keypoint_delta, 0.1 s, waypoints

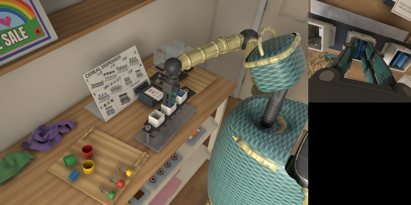R 114 1048 1162, -1 100 1, 59 0 81, 22. Base. Camera 1229, 2 67 74, 100 -3 0

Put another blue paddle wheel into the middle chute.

R500500500494501493507500509 B500500500
